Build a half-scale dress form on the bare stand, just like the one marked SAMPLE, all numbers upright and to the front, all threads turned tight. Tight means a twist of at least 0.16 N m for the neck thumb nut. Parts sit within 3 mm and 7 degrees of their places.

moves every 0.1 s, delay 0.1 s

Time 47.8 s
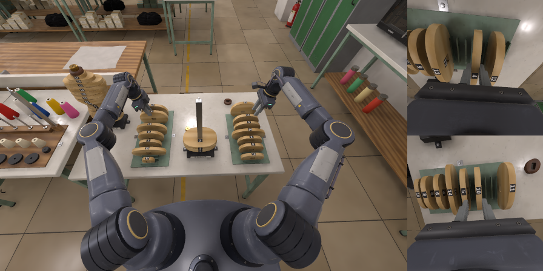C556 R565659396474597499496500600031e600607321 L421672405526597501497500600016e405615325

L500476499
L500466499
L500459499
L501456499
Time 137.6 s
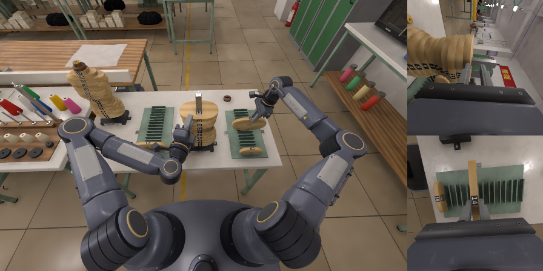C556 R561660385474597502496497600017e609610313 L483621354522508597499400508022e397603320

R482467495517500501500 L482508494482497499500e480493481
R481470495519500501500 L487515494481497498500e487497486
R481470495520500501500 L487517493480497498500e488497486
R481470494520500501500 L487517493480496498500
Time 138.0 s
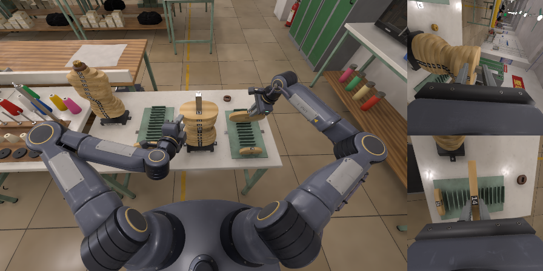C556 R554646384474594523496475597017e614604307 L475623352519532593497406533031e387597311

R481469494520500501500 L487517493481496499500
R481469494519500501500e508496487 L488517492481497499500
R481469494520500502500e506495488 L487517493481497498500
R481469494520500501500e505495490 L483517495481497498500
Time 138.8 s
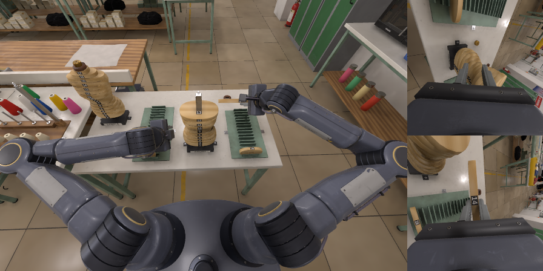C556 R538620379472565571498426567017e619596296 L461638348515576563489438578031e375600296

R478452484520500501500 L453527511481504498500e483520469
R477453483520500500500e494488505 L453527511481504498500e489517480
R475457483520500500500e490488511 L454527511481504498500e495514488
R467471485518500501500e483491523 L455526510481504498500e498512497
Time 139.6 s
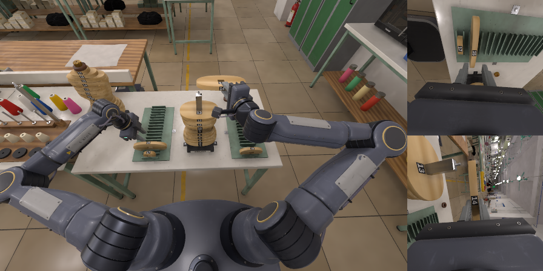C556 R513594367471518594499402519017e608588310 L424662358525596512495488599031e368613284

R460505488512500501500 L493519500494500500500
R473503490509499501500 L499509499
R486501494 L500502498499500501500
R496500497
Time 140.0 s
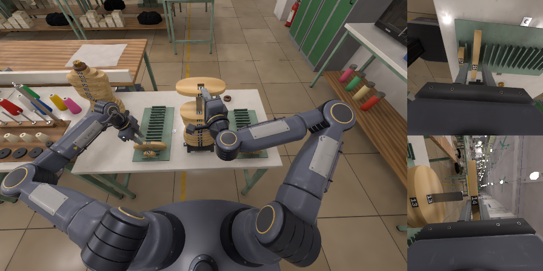C556 R496596362471501596500400501017e589590326 L419670358527596501496500600031e370617287

R499500499501500500500
L501499500
R501499499
hold
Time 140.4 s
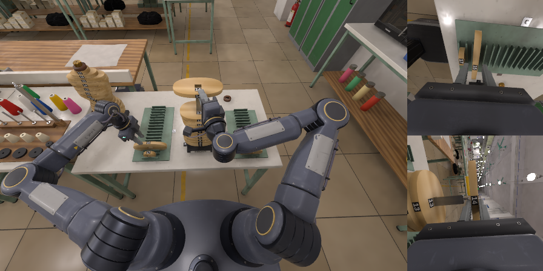C556 R495597362470499596500400500017e587590327 L419670358526597501496500600031e370616287

hold
R502499499 L501499499
R503499499
hold
L501499499
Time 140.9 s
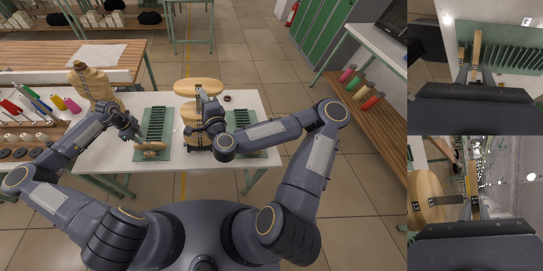C556 R495596362471500596500400500017e587590327 L419670358526597501496500600031e370616287

hold
hold
R500503499 L503501499
R500508498 L505505499
R500513498 L507509500
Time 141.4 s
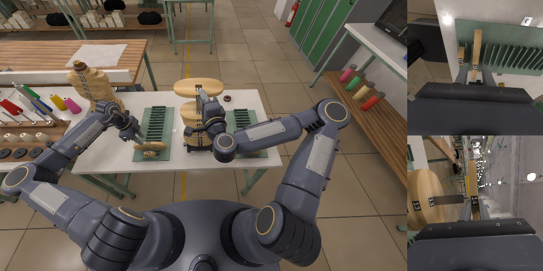C556 R495597362471500596500400500017e587590327 L420671358526597501496500600031e370617287

R501517499 L508511500
R501524499 L508512500
R501532499 L506512499501501500500
R501535499e497527507 L504511499
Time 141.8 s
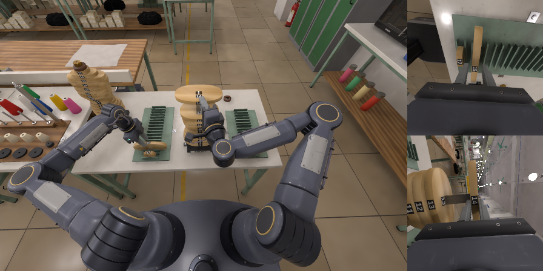C556 R495606362470499596500400499017e586594329 L423676359526597501496500600031e371619289

R501535499 L503510499
R501526499 L503507499
R500516499 L502505499
L502502499
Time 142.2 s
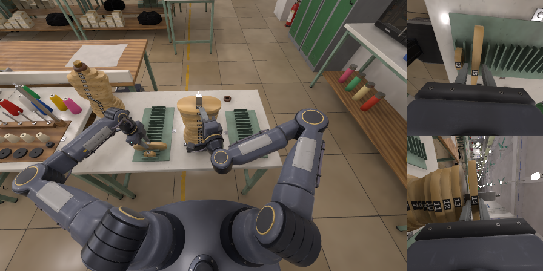C556 R495620362470499596501400499017e585605331 L424680358526597501497500600031e371622289

hold
R501499499
R501499499500500500510 L500499499500500500469
R501499499500500500506
hold
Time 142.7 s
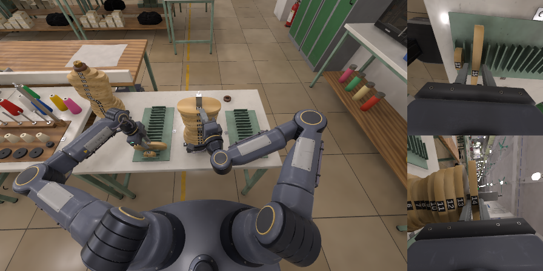C556 R495621362471500596500400500017e584606331 L424681358526597501497499600031e371622289

hold
L501499500
hold
hold
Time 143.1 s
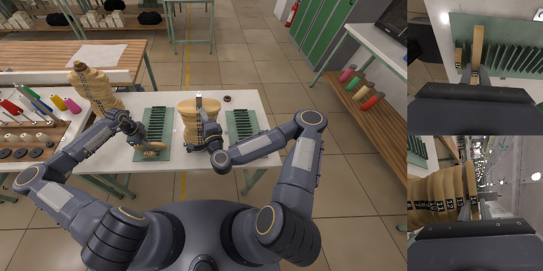C556 R495620362471500596500400500022e584606331 L424681359526597501497500600016e371622289

hold
R502500495 L501493499e500502500
R505499490 L501485499e500497501
R511496486497500500500 L501472499
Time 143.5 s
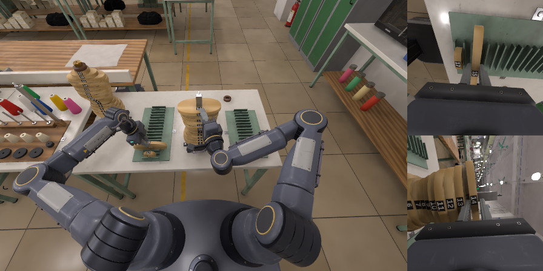C556 R495620361471499596500400500022e585605331 L424679358526597501497499600016e372622289

R520491484494500500509 L501459499501500500500
R530486488490501500500 L504453502505500500500
R535485493485501500500 L508451505509500500500e497480497
R534492493483502500500e542478463 L512452507514499500500
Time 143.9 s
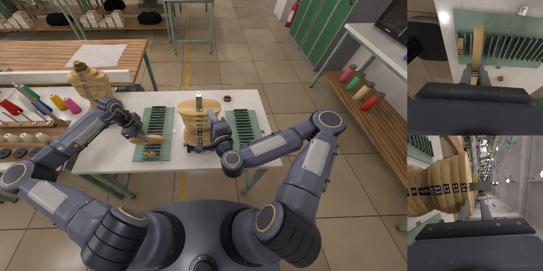C556 R505616356471510595500401511023e592601326 L425663359526596506497495600016e371614289

R531499491482503500500e535485465 L514453509517499500500
R529504489481503500500 L514454510518500500500
R530504489480504500500 L515453511519500500500
R530505489480504500500 L515453510519500499500
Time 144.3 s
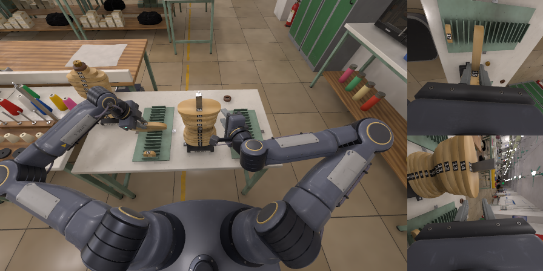C556 R517616353475535590501407537032e608592311 L430643364525592529496471596016e369606286

R529504488481504500500e523496466 L515453510519500499500
R529504488481503500500 L516453509519500500500e500488497
R529505488481503500500 L517454507519500500500e501488498
R528510490481503500500 L521459503519500500500e501491499
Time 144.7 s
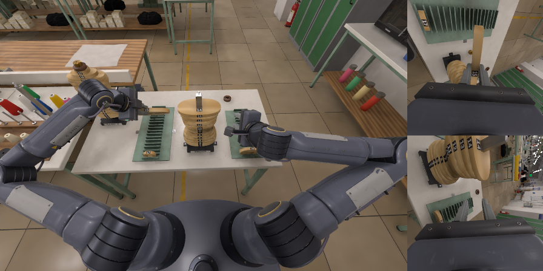C556 R530618349479559578503421561032e618589296 L437623368525581553496446584016e369600284

R528517493481502500500 L524463499519500501500
R529529498480500501500 L527465497519500501500
R529539503481498501500 L528466496519500501500
R528545505481497501500e509531490 L528466495519500500500e507488507
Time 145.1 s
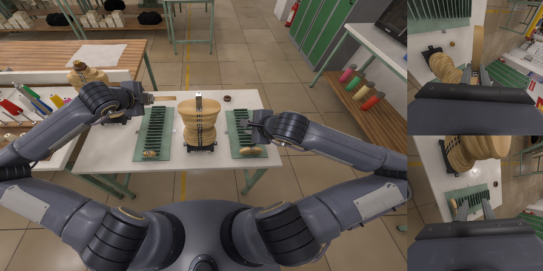C556 R542627347480579558505441581032e624594286 L447607368524564573497425566016e370594284

R528546506481497501500e506530494 L528467494519500500500e508489510
R529547506481497501500e504528497 L531471494519500501500e511488515
R529547506481496500500e501524500 L534478495519500501500e515488521
R529546506481496501500e499521504 L539489496519500501500e520493531
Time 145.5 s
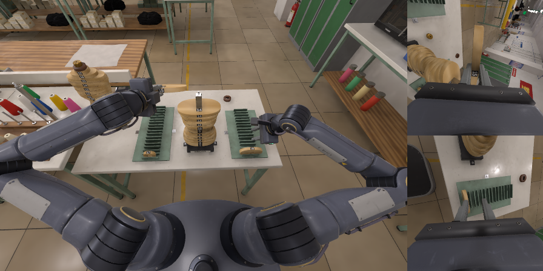C556 R553647350476591534501466594032e627607282 L460595366523542588498410543016e373589288

R528545506481497501500e497519508 L542498497519500501500e528497540
R524544504483498500500e496518511 L545503497519500501500e534502547
R518540502485498500500e494517513 L545504496518500500500e541505549
R510531500490499500500 L541504495516500500500e543507545
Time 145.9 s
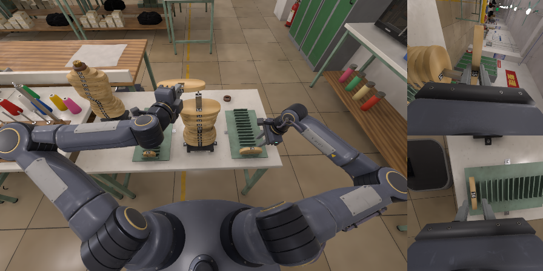C556 R564666352474596507497492600032e626616285 L478595365523517596499402517016e384587304

R503521499494500499500 L535503496514500501500
R500509498497500499500 L523502497509500501500
R499502499 L512501497505500500500
L504500498
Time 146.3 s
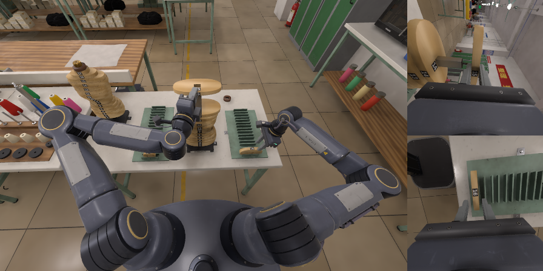C556 R566674352474597498496501600032e624620288 L490596364523501597500400501016e400589319

hold
hold
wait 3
R498499499 L497499499
hold
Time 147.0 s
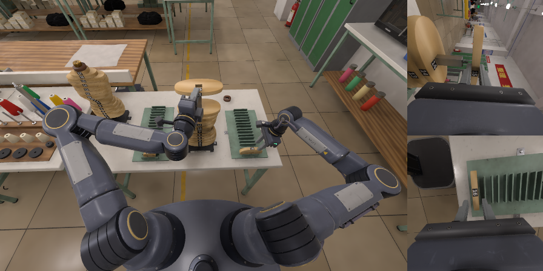C556 R566674353474597499496500600032e624620288 L491596364523500597500400500016e401589320

hold
hold
R498502499 L500503499
R496505500 L500507499
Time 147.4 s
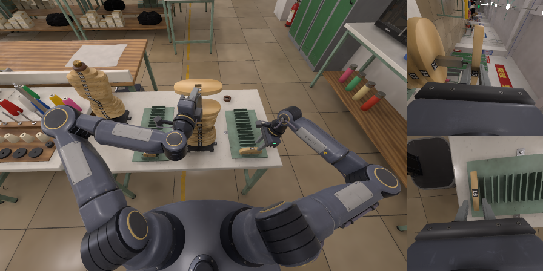C556 R566674352474597499496500600032e624620288 L491596364523500597500400500016e401589320

R493509500 L500511499
R492511500 L499514499
R493512499501500500500 L499520498
R495511499 L499524498
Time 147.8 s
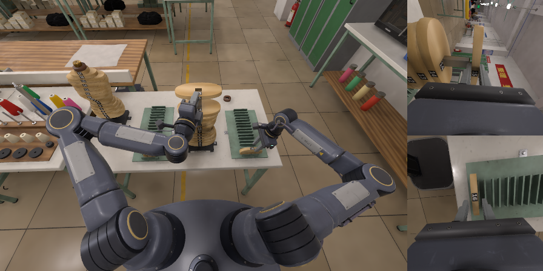C556 R563679353474597499496500600032e624622290 L491602364523500597500400500016e401592321

R497511499 L500528499e503523507
R497510499 L500529499
R497508499 L499522499
R498505499e498507502 L499512499
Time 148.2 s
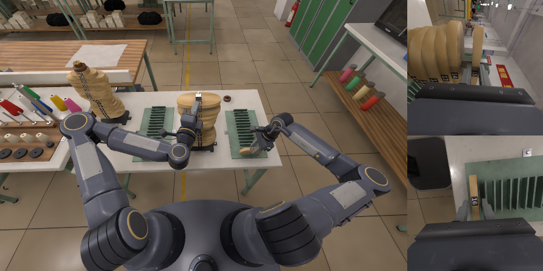C556 R562684353474597499496500600032e623624290 L491614364523500597500400500016e402601323

R499502499 L499505499
hold
hold
R499499499500500500469 L500499499500500500510
L500499499500500500506
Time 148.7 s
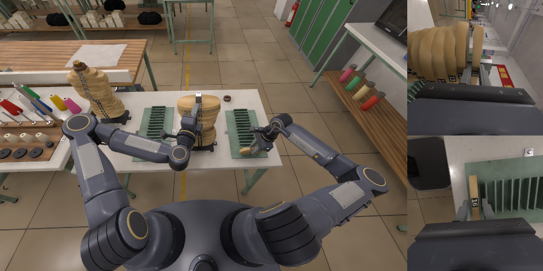C556 R561684353474597499496500600032e623626290 L491616364523500597500400500016e402603324

hold
hold
hold
R500499500
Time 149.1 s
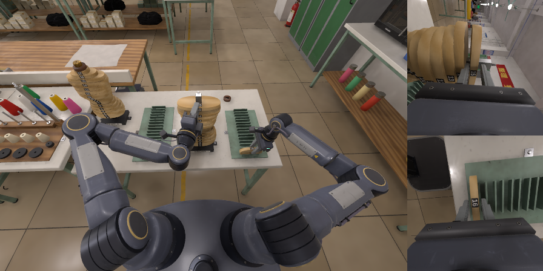C556 R561684353474597499496500600022e623626290 L491616364523500597500400500022e402602324

hold
hold
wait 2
R500493499 L498500495
R499484499 L496499490
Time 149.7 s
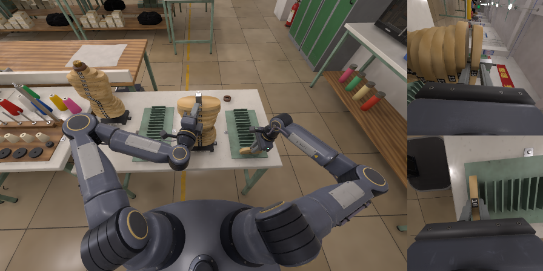C556 R561684353474597499496500600016e623626290 L491616364523500597500400500022e402602324

R497471500502500500500 L489496486497500500500
R494459502504500500500e501480503 L480493483494500499509
R489450506509500500500e501481502 L469489485490499499500
R483448510514500500500 L463490487486498499500
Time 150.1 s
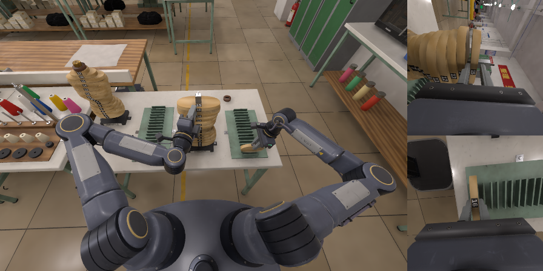C556 R560674353474597502497497600016e623620290 L487615360523504597500400504022e398600321

R479449512518500501500 L464498485483498499500e462481459
R477448514520499501500 L467505481481497498500e467486461
R477449513519500501500 L471510479481497498500e473490463
R477447514520500501500 L471511477481496499500e475490462
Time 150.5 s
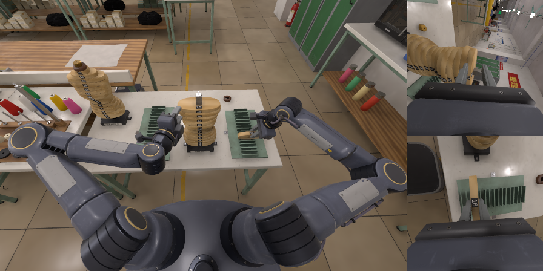C556 R553652358473593524496474596016e624611291 L473614354520526594497404527031e383592305

R477448513520500501500 L471511477481496499500e477493461
R477446514520500501500 L471511476481496499500e478497460
R477446513520500501500 L471512477480496498500
R477447513520500501500e492481510 L472513477480496498500
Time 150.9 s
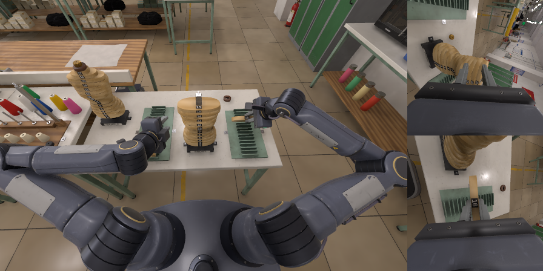C556 R543630364473582550497448585016e622603294 L460618344516550585493415552031e373589289

R477446513520499501500e490481511 L472515481481497498500
R477445513520499501500e489481512 L471521486481499498500
R477446512520500501500e488481512 L471530496480500498500
R476452510520501501500e487482513 L472538505481502498500
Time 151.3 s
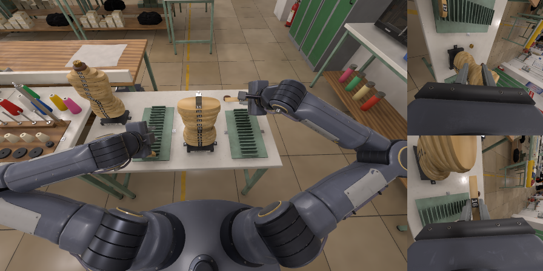C556 R534608370471565570497426567016e618594298 L449625337515572568488433573031e366594273

R472465505520500501500e485487515 L472544511481503498500
R466479499521500500500e484492519 L471545512481504498500
R461494494521500500500e480497525 L471544512481504499500
R458503491520500501500e474501531 L472543511481504499500
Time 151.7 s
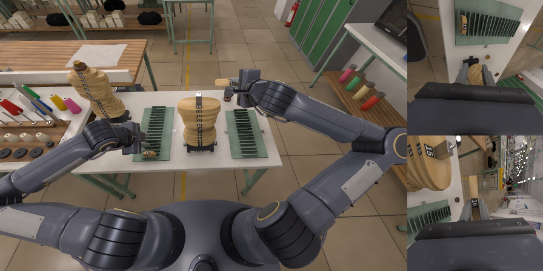C556 R522593373471542586498410543016e612588304 L437642340520587545490456589031e364606268

R459506490519500501500e468506536 L473543511481503498500
R459506489519500501500e460509539 L473543511482503498500
R462505489518500501500 L476541509483503499500
R466504490515500501500 L482540506485502499500e506517518
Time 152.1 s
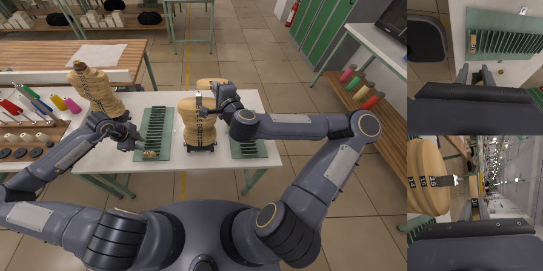C556 R505595369471516594499401517016e599590319 L425661345524595519494482598031e365614272

R477502492510500501500 L490530503489501500500e505516514
R488501495505500500500 L497520500494501500500
R496500497502500500500 L500509499
R500499498501500500500 L501503498499500501500
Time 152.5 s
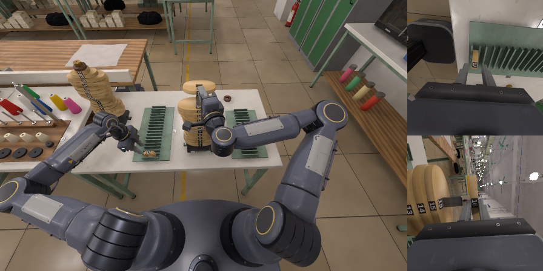C556 R494596366471501596500400501016e587592328 L420675347526597502497499600031e367620278

hold
hold
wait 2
R502499500 L501498500
R502500500 L502498500
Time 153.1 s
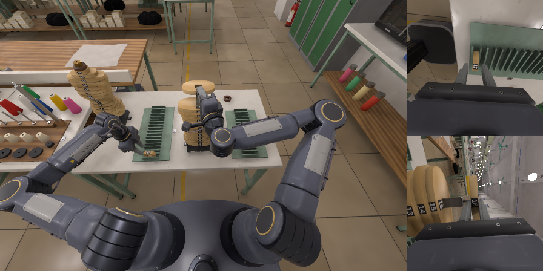C556 R493596366471500596500400500016e586592328 L420676347525597501497500600031e367620278

R502500499
hold
hold
hold
R500503499 L503502499
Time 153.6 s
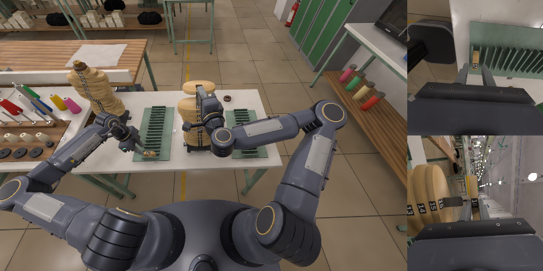C556 R494597366471500596500400500016e587592328 L420675347525597501497500600031e367620279

R500507499 L505505499
R500512499 L507509500501500499500
R500514499 L507512500
R501516499 L507512500
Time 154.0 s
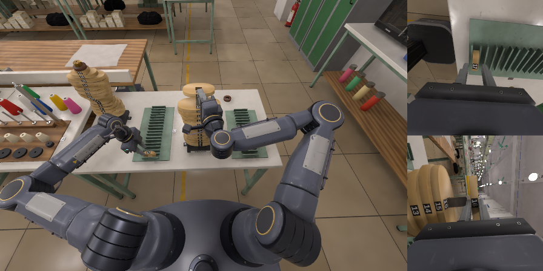C556 R494600366471500596500400500016e586594329 L422678347526597501497500600031e367622279

R501516499 L506511500
R501517499 L504511500
R501517499e499515503 L503510499
R501515499 L503508499
